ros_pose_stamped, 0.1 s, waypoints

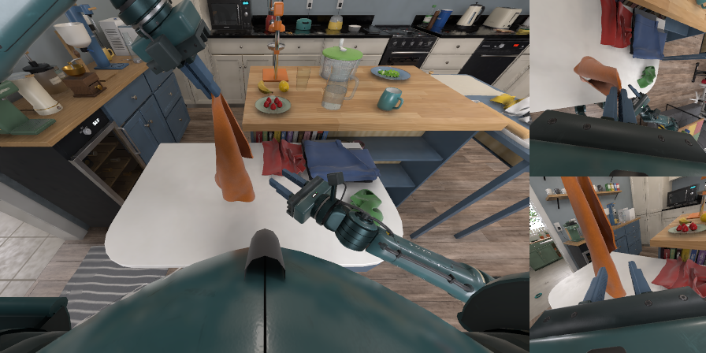R 412 -40 1046, 73 68 -8, 68 -73 1, 38. L 471 107 1248, 21 -42 -88, -18 -90 39, 5. Base. Head 0 49. Camera 107 0 1400, 66 0 -75, 0 -100 0
right_pose: {position: {x: 0.4115, y: -0.0403, z: 1.0456}, orientation: {x: -0.684, y: -0.270, z: -0.631, w: 0.246}}
right_gripper: {position: 0.0382}
left_pose: {position: {x: 0.4713, y: 0.1073, z: 1.2475}, orientation: {x: 0.968, y: -0.067, z: 0.122, w: 0.208}}
left_gripper: {position: 0.0048}
base: {forward: 0.0000, left: 0.0000, turn_left: 0.000}
head: {pan: 0.001, tilt: 0.852}

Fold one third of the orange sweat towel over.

right_pose: {position: {x: 0.4135, y: -0.0209, z: 1.0487}, orientation: {x: -0.703, y: -0.216, z: -0.649, w: 0.195}}
left_pose: {position: {x: 0.4703, y: 0.1065, z: 1.2484}, orientation: {x: 0.968, y: -0.067, z: 0.123, w: 0.209}}
left_gripper: {position: 0.0067}
base: {forward: 0.0000, left: -0.0001, turn_left: 0.000}
head: {pan: 0.007, tilt: 0.841}
